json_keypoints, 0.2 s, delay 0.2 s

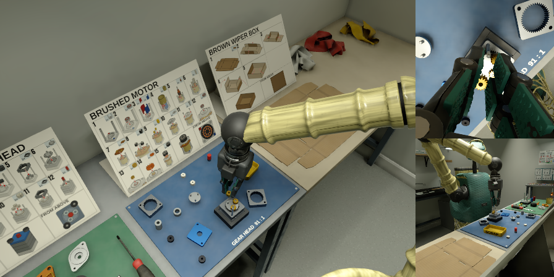R 553 -129 125, 1 0 -100, -80 -60 -1, 14. Camera 113 147 890, 61 -28 -74, -40 -92 1
{"arm": {"points": [551.5, -129.5, 244.8, 566.1, -118.8, 125.0, 539.2, -139.3, 124.7]}}

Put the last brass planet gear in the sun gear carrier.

{"arm": {"points": [552.2, -130.1, 214.4, 565.6, -120.3, 94.6, 541.2, -138.9, 94.2]}}
